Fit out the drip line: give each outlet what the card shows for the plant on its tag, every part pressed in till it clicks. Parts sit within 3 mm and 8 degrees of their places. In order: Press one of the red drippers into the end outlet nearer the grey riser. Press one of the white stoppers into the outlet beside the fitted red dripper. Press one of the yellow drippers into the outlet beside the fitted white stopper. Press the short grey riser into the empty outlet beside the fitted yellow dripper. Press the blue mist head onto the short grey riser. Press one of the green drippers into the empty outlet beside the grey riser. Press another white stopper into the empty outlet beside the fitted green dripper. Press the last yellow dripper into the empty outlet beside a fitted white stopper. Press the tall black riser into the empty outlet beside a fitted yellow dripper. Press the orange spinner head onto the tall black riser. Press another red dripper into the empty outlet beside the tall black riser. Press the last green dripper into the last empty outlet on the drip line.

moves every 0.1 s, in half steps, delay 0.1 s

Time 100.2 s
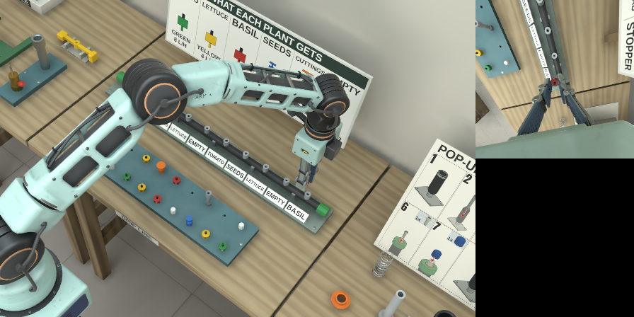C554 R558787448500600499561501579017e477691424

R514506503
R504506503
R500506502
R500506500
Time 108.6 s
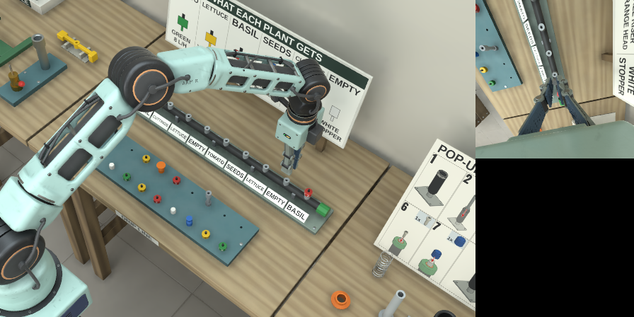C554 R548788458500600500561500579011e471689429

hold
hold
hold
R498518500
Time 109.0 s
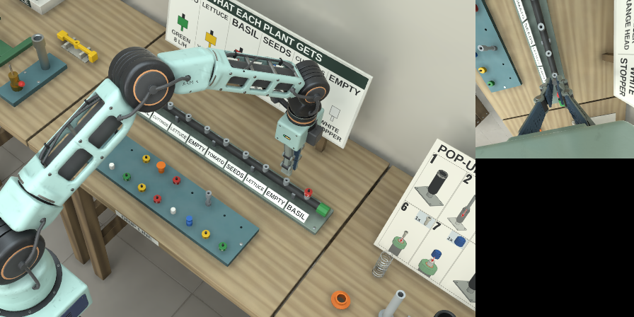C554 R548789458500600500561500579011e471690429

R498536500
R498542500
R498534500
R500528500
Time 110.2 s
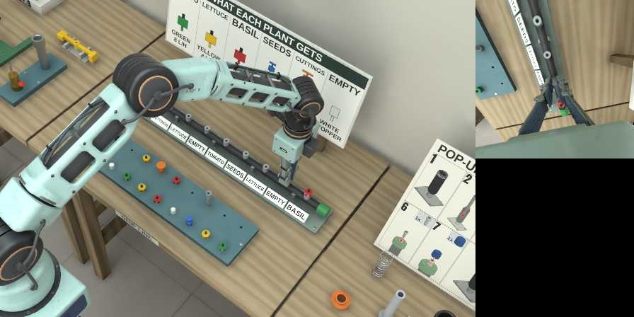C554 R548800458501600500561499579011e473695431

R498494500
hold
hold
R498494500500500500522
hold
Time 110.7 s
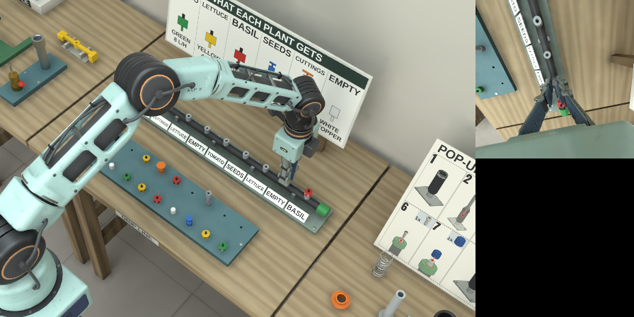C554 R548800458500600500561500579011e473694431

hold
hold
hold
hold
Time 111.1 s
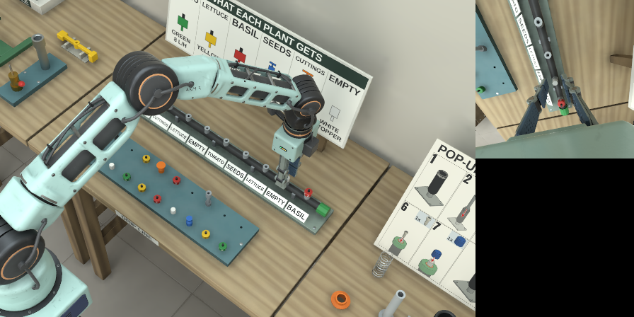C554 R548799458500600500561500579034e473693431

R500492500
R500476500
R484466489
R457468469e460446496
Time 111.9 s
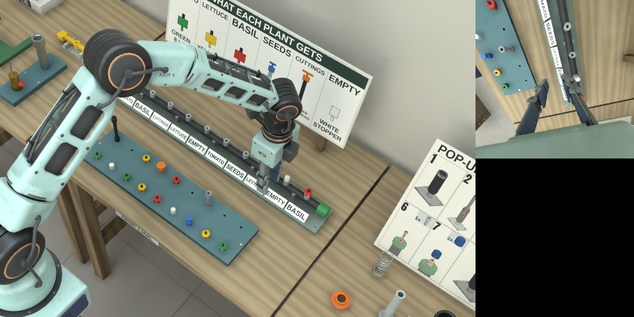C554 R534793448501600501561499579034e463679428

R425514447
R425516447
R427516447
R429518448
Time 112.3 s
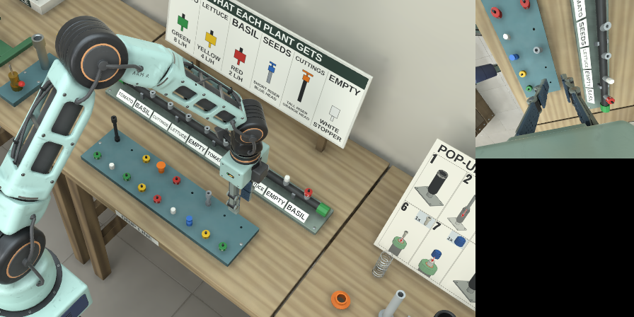C554 R518796436501600501561499579034e454668422

R432518452
R439516458
R455512469
R472510478
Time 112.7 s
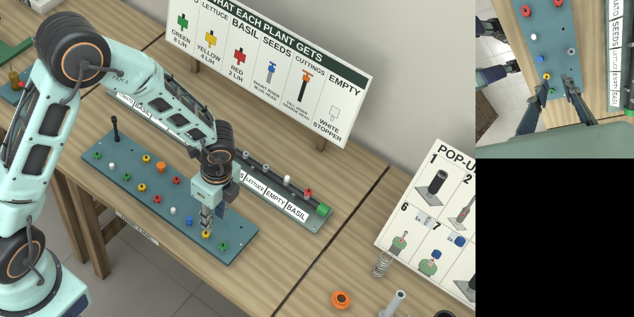C554 R504799426501600501561499579034e449662417

R484508489
R493506495
R498506498
R502506500
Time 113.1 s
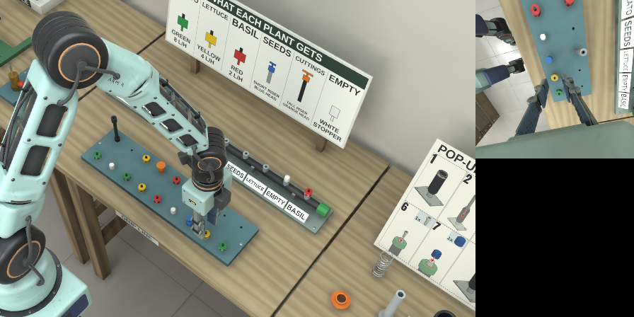C554 R501801424500600500561500579034e448661416

hold
hold
hold
R500520500
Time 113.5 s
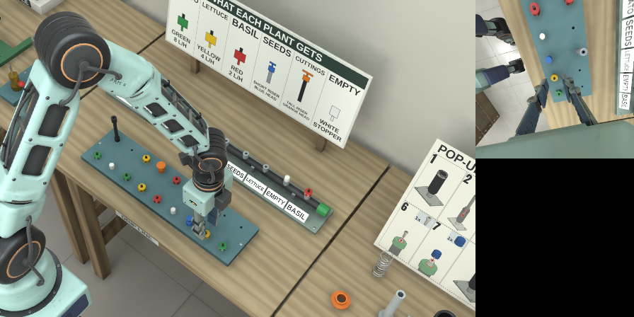C554 R501802424500600500561500579034e449661416

R498536500
R500536500
R500524500
R498512500
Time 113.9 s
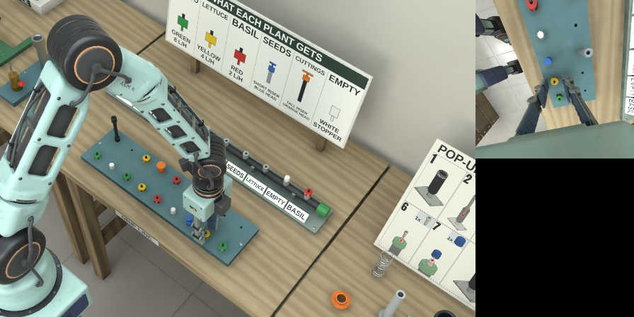C554 R501808424500600500561500579034e453664418

R500504498
hold
R500500500500500500466
hold
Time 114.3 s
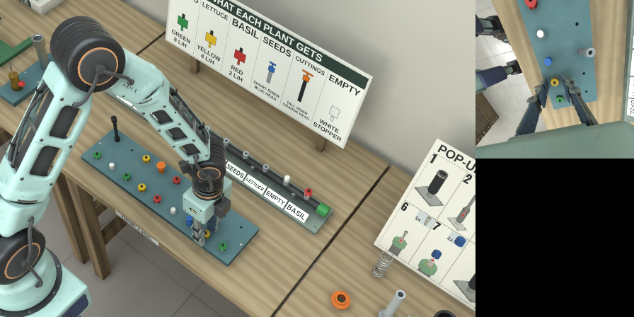C554 R501809424500600500561500579034e454665418

hold
hold
hold
hold
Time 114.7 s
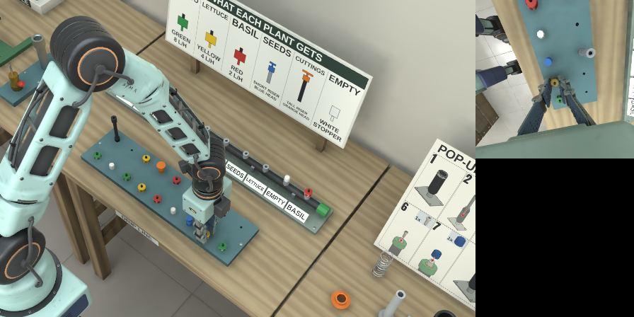C554 R501809424500600500561500579018e454665419

hold
hold
R502486500
R503470505
R518456522
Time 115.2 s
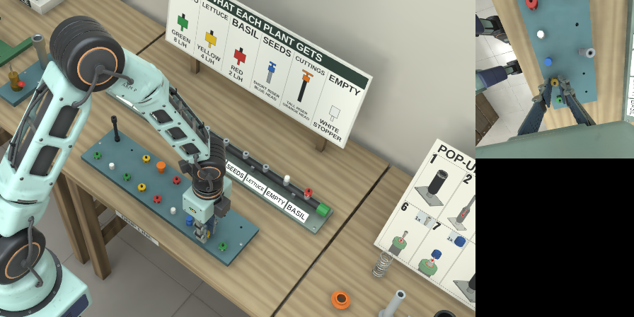C554 R501808424500600500561500579017e453665418

R534450543
R548452558
R553458565
R554464567
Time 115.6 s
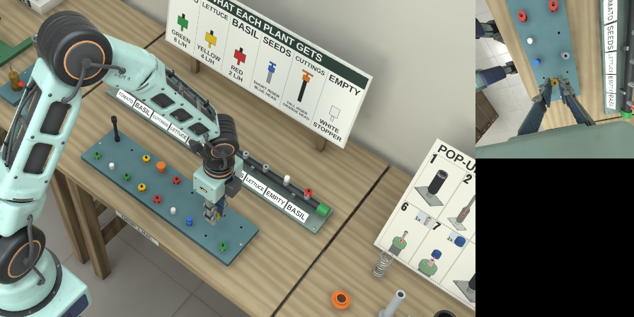C554 R507798432500600500561500579017e449664420

R556468570
R558474570
R559478573
R559484573
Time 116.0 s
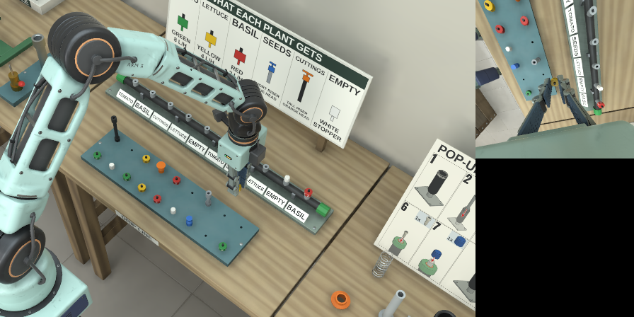C554 R519790447500600499561501579017e452669426

R558486570
R551492563
R543496553
R529502538
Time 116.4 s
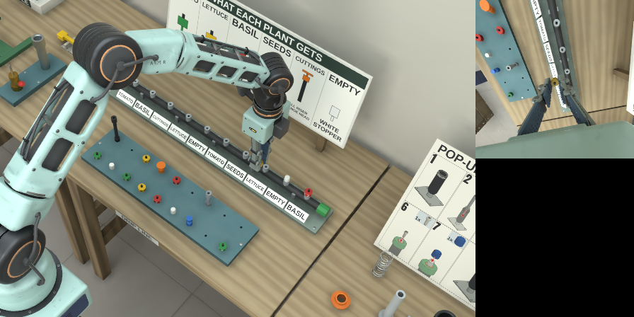C554 R532787462499600499561501579017e459680432

R518504522
R508506510
R504506503
R500506500
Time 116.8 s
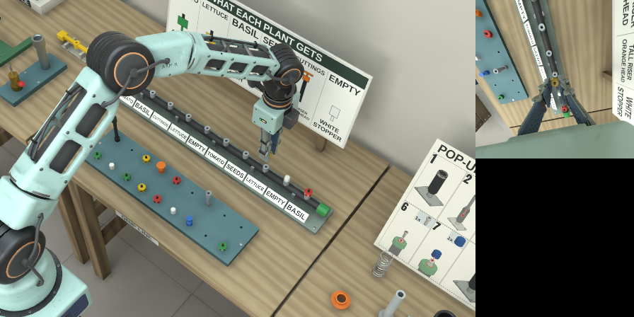C554 R536788468500600500561500579017e462685434

R498504498
hold
R500500500
hold
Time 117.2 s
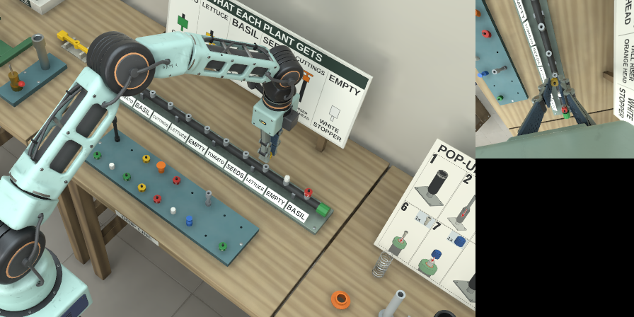C554 R536789468500600500561500579017e462685434

hold
R500520500
R500536500
R500540500
R500532500
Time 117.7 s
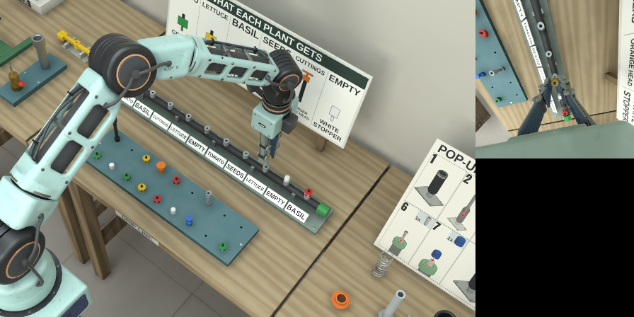C554 R536793468500600500561500579017e463687434

R498530500
R500530500
R500530500
R500534500
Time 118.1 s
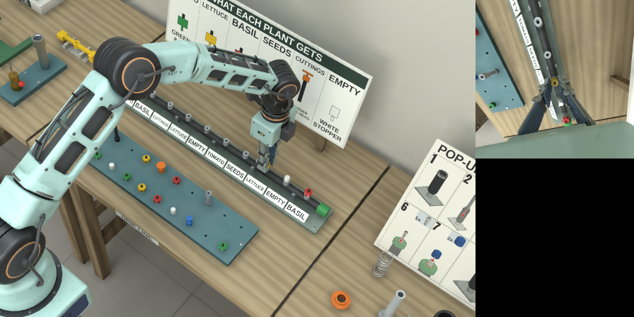C554 R536799468500600500561500579017e465690435

R500536500
hold
hold
hold
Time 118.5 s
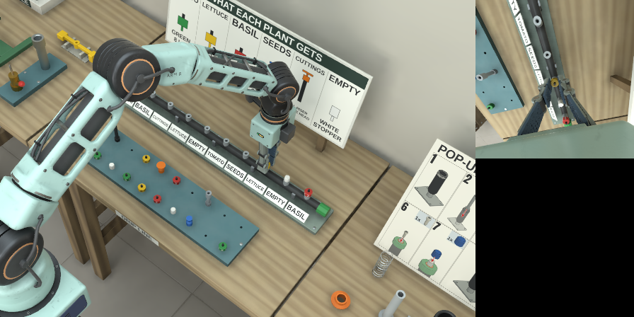C554 R536800468501600501561499579018e465691436

R498512500
R500498500
R500494500
hold
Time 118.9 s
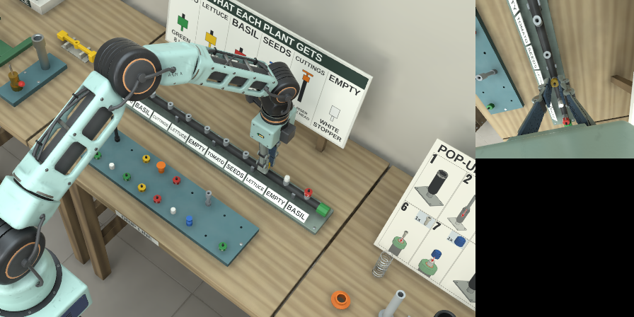C554 R536800468500600500561500579017e465690435

hold
R500494500500502500517
hold
R498494500500500500500
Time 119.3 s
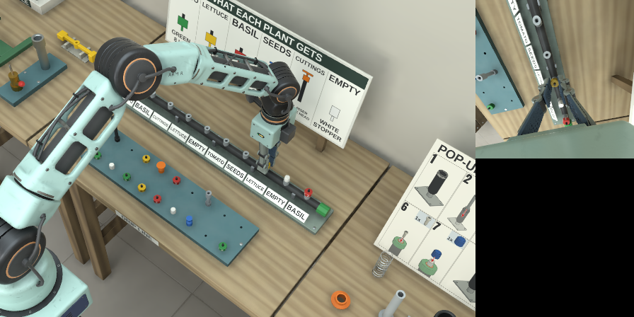C554 R536800468500600500562500579020e465690435

R498500500
hold
hold
R500492500
R500476500
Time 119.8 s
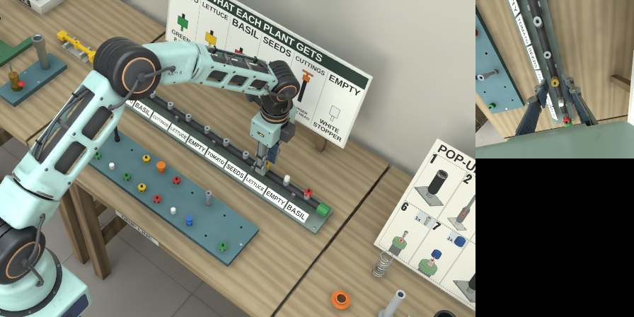C554 R536799468500600500562500579034e465690435

R487462493
R466456477e463452493
R444464463e450440486
R431478456
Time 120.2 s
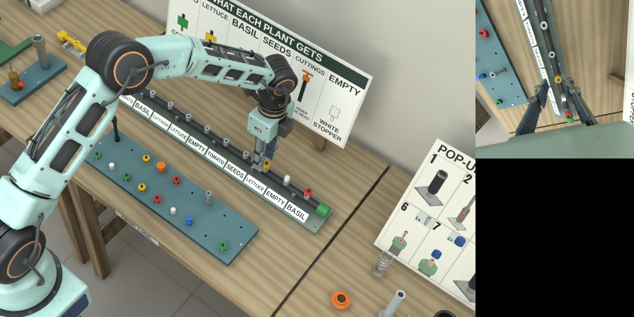C554 R533792465500600500562500579034e460684434

R426492453
R426498451
R424506451
R426512451
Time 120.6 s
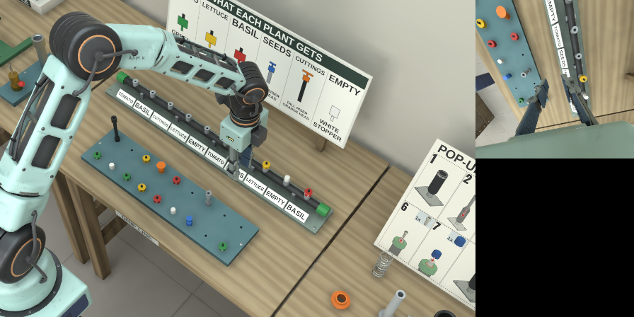C554 R517790456501600501562499579034e449670428

R435524459
R453534469
R471538482
R487532491
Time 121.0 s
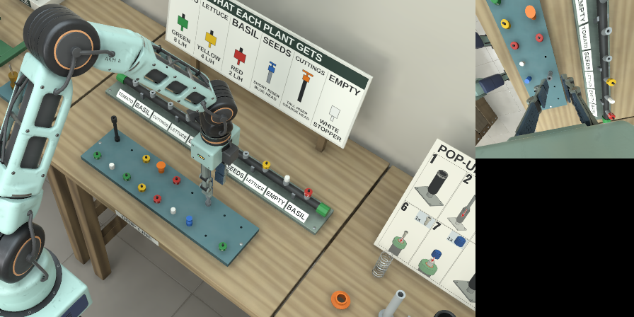C554 R503794447501600501562499579034e443664424

R496520497
R500512500
R502508502
R502506502
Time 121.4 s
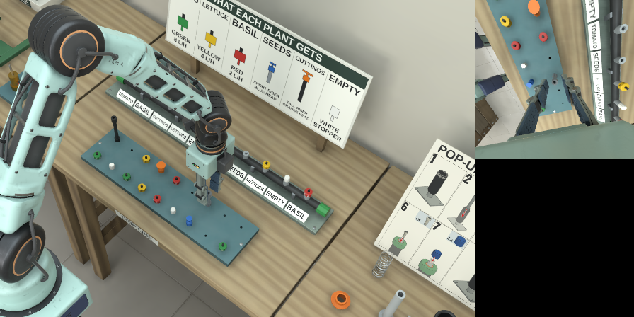C554 R502800446500600500562500579034e445666426

hold
hold
hold
R498518498
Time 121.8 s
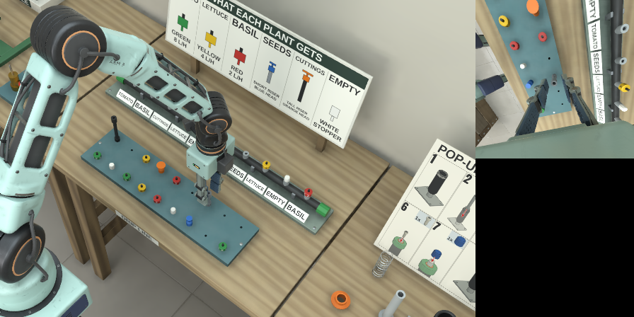C554 R502800446500600500562500579034e445666426

R498534498
R498538500
R500530502
R500520500
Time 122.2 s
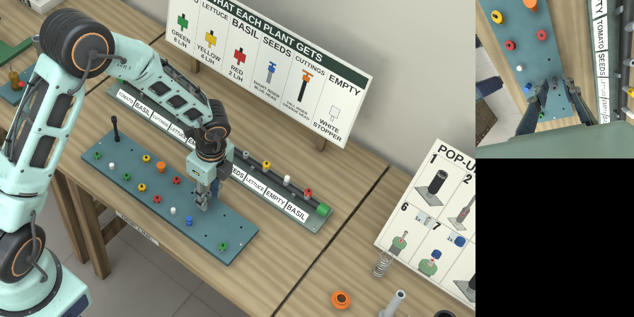C554 R501807446500600500562500579034e448669428

R500512500
R498508500
hold
hold
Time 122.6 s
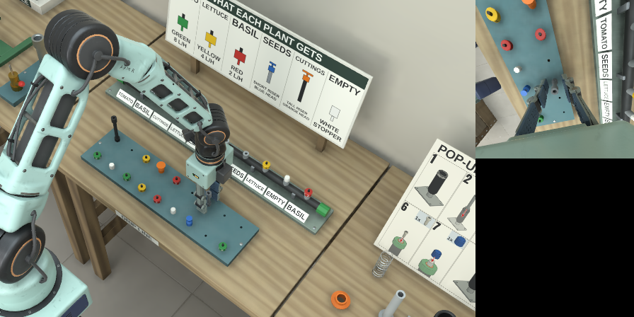C554 R501809446500600500562500579034e449671429

R500500500500500500466
hold
hold
hold
hold
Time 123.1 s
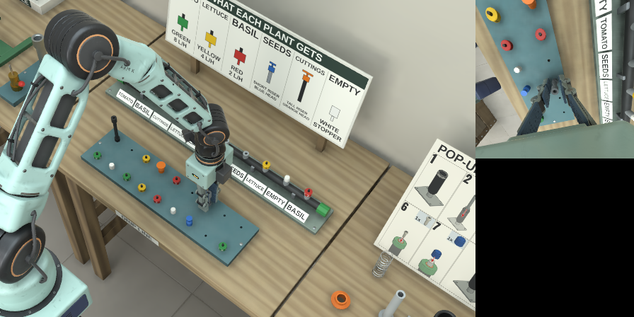C554 R501809446500600500562500579015e449671429

hold
hold
hold
R500486500
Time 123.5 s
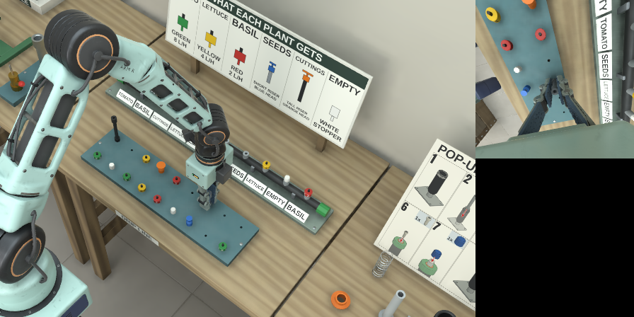C554 R501809446500600500562500579012e449671429

R502470502
R513454519
R526446536
R534448547
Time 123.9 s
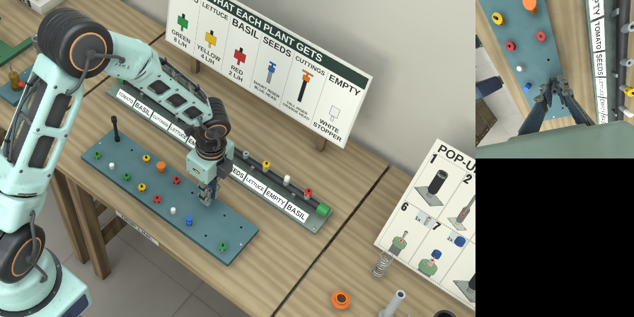C554 R503803447500600501562499579012e447668427

R539454552
R542460559
R541466561
R543474561
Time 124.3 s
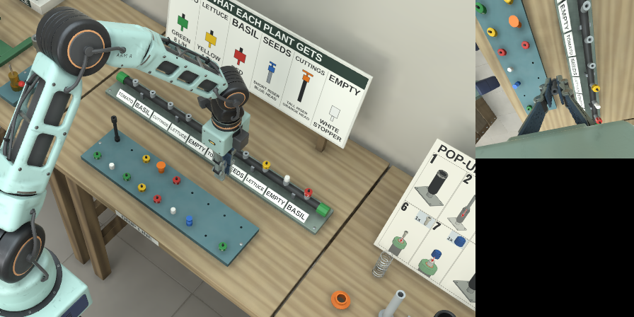C554 R511792458500600500562500579012e446670430

R545478562
R544486559
R537492552
R525500537
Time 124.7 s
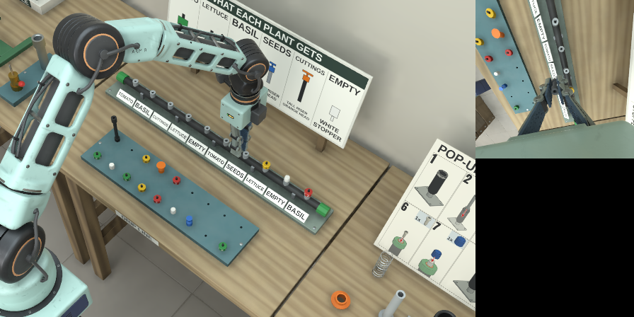C554 R520787472500600500562500579012e451678435

R516504523
R508506510
R502506502500500500500
R500506500
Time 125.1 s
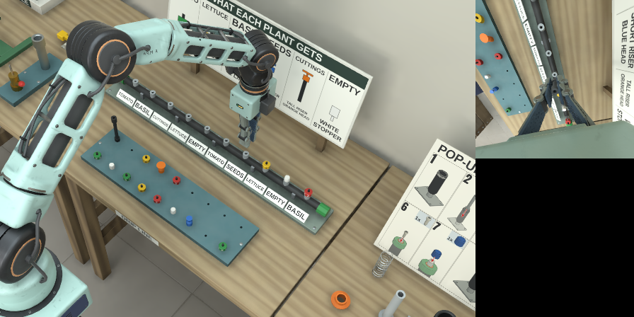C554 R524788477500600500562500579012e454683437

R500504500
hold
hold
hold
hold
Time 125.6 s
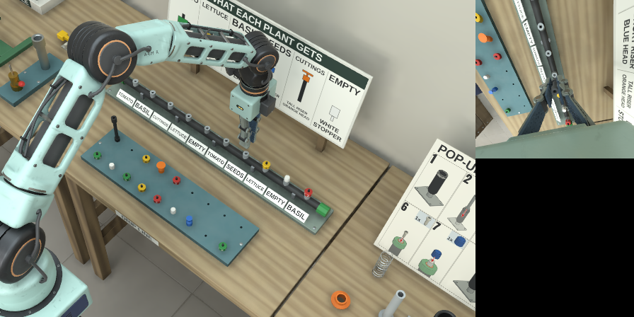C554 R524789477500600500562500579012e455683438

R498520500
R498538498
R498542498
R500532500
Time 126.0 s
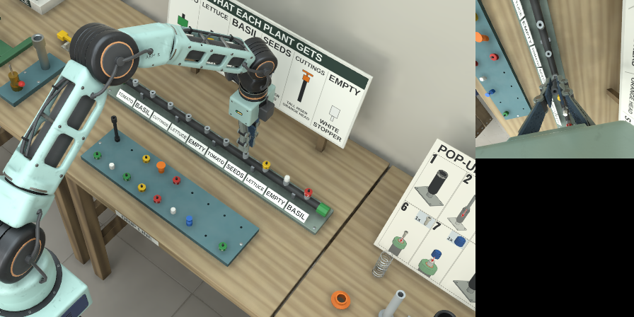C554 R524794477500600500562500579012e455685438

R500530500
R500530500
R498532500
R498534500
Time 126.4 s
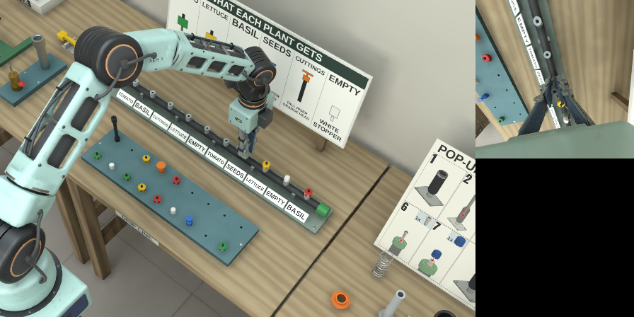C554 R524799477500600500562500579012e457688440

R498536498
hold
hold
R498514498
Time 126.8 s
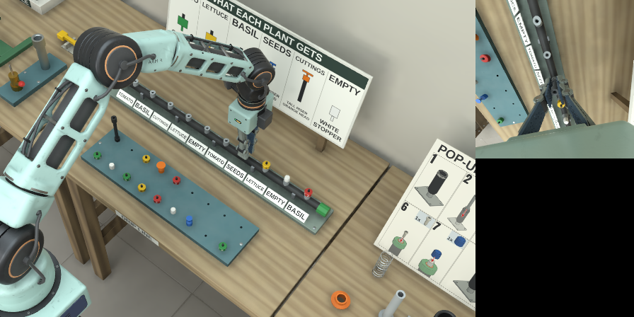C554 R524800477501600501562499579012e457688440

R500500498
R498496498
hold
hold
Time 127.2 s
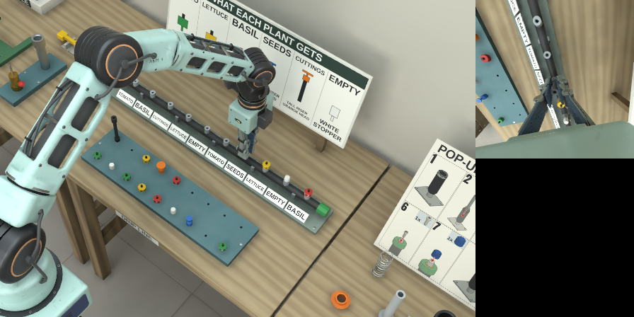C554 R524800477500600500562500579012e456688439

R500500500500500500521
hold
R500498500
hold
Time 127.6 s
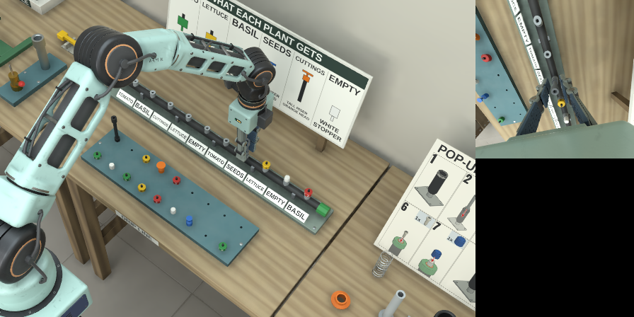C554 R524799477500600500562500579032e456687439

hold
hold
R500492500
R500476500
R500452500
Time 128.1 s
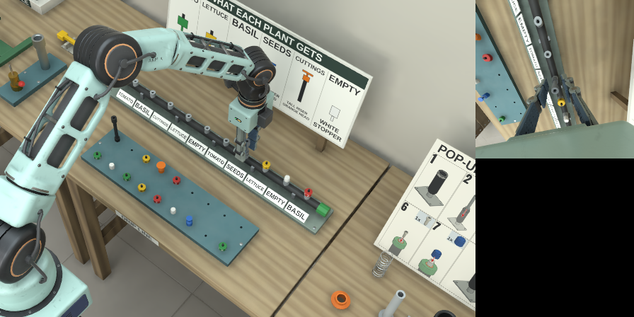C554 R524798477500600500562500579034e456687439

R498426500
R484430479
R460458443e458440474
R443492418
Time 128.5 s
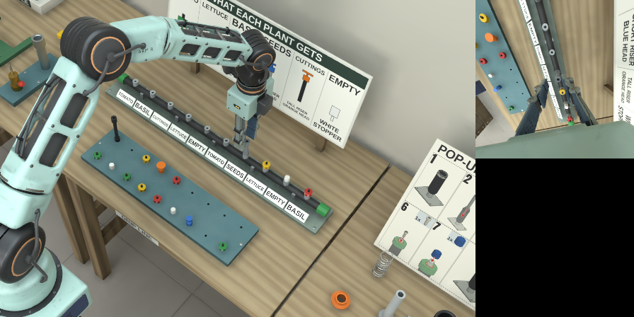C554 R521785474501600500562499579034e453679436

R435512412
R436524410
R436530410498500502500
R435534412
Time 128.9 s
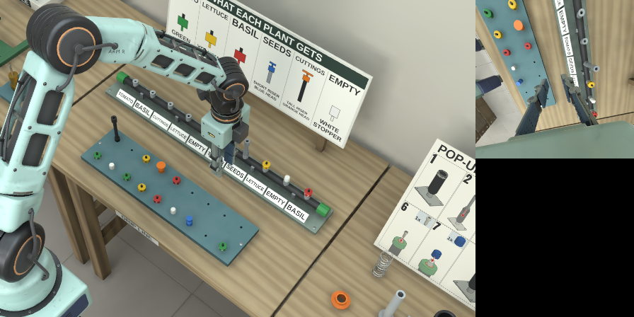C554 R507788454501600501562499579034e443666427

R437538415
R445536424
R456530441
R468524457
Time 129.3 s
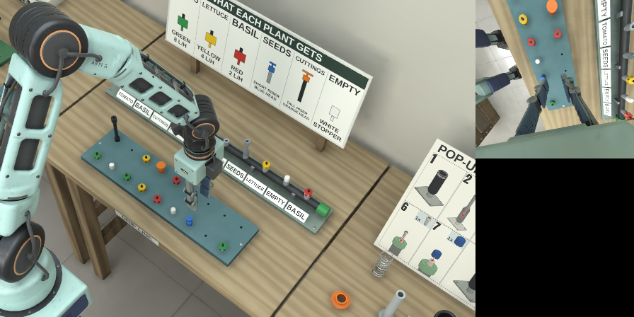C554 R495796437501600501562499579034e440660420

R481516472
R491510484
R497508495
R498506500
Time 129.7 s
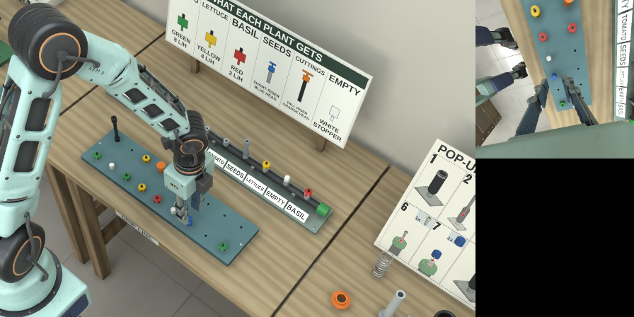C554 R491799432500600500562500579034e440658417

R500506500
R500504500
hold
hold
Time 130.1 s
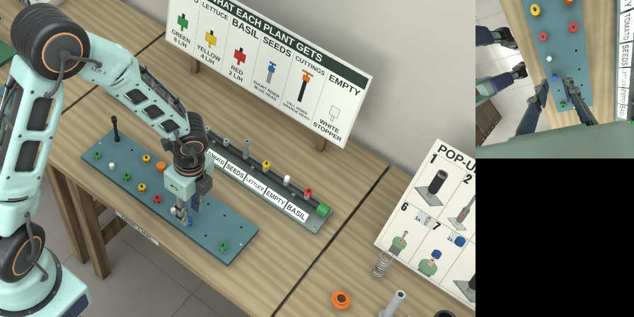C554 R491800432500600500562500579034e441659418

hold
R498518500
R498536500
R498538500
R500532500
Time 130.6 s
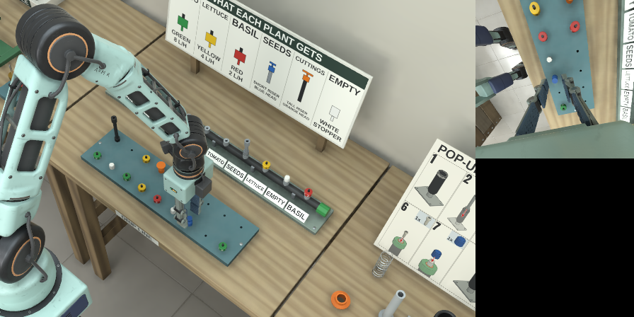C554 R491804432500600500562500579034e443661420

R500522500
R500514500
hold
hold
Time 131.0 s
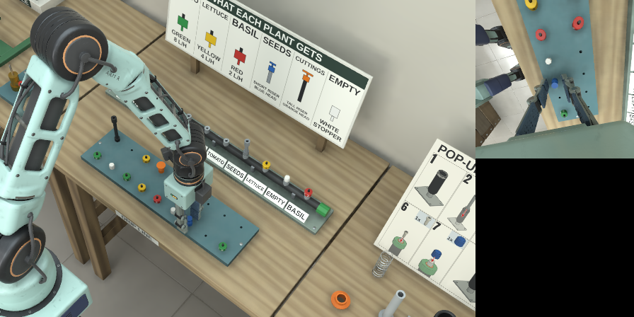C554 R491809432500600500562500579034e447664422

R500500500
R500500500500500500466
hold
hold
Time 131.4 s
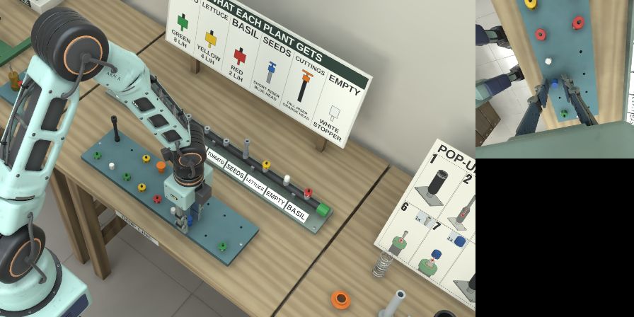C554 R491809432500600500562500579028e447664422

hold
hold
hold
hold
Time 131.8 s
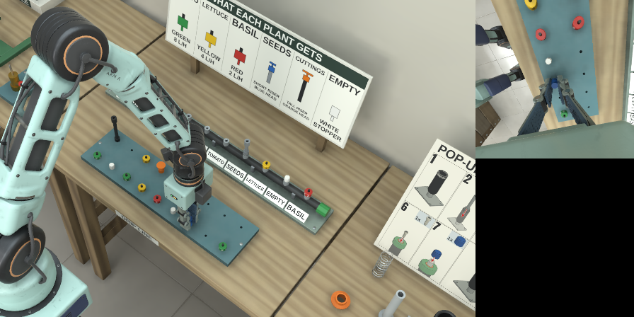C554 R491809432500600500562500579013e447664422

hold
R500486500
R502470502
R513452519
R527440538
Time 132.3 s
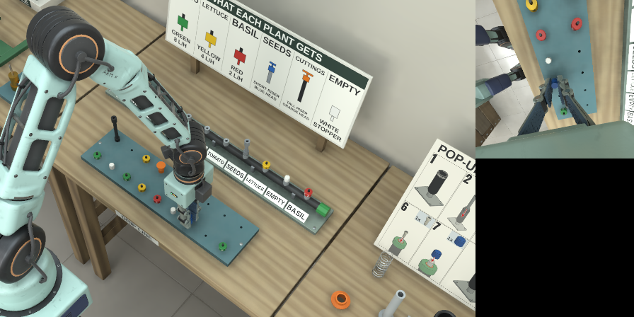C554 R491806432500600500562500579013e445662421

R540432555
R547434564
R552438571
R555444576
